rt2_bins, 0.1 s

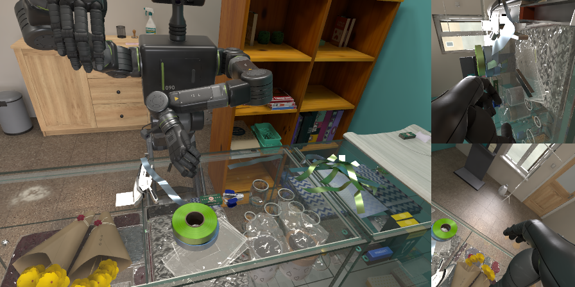R 543 -222 365, 0 0 -100, 100 0 0, 96, tips 15 -12 123, 21 106 124, 4 106 125, -13 107 122, -28 104 102. L 479 -11 16, 27 72 -64, -94 35 0, 20, tips 17 -22 106, 17 -72 108, 6 -43 74, -10 -40 66, -21 -39 60. Camera 1051 -158 504, -79 26 -56, 26 96 8

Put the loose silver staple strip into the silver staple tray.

0 128 128 128 128 128 128 0 128 128 128 128 128 128 128 128 128 128 128 128 128 128 128 128 127 132 124 129 128 180 128 128 128 128 128 128 128 128 128 128 128 128 128 128 128
